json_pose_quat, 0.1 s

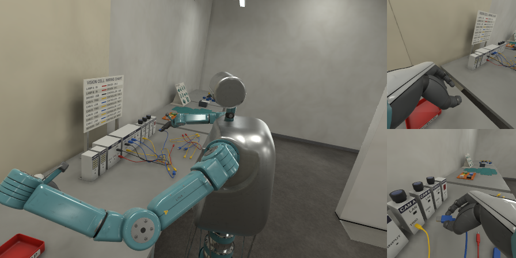R 547 -613 131, 67 6 -74, 10 -100 1, 2, tips 15 35 124, 23 60 125, 7 45 62. L 515 402 232, -23 -63 -74, -94 34 0, 16, tips 15 -25 124, 16 -68 125, 7 -43 74. Base. Camera 50 913 694, 16 -94 -31, -97 -22 14
{"right": {"position": [0.547, -0.613, 0.131], "rotation": [0.013, -0.933, -0.048, -0.357], "gripper": 0.002, "thumb": [0.015, 0.035, 0.124], "index": [0.023, 0.060, 0.125], "middle": [0.007, 0.045, 0.062]}, "left": {"position": [0.515, 0.402, 0.232], "rotation": [0.295, 0.535, -0.765, 0.205], "gripper": 0.016, "thumb": [0.015, -0.025, 0.124], "index": [0.016, -0.068, 0.125], "middle": [0.007, -0.043, 0.074]}, "base": [0.000, 0.000, 0.000]}

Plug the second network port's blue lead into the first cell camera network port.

{"right": {"position": [0.587, -0.626, 0.130], "rotation": [0.000, -0.934, -0.016, -0.357], "gripper": 0.000, "thumb": [0.020, 0.067, 0.109], "index": [0.022, 0.029, 0.108]}, "left": {"position": [0.516, 0.402, 0.232], "index": [0.015, -0.068, 0.125]}, "base": [0.000, 0.000, 0.001]}
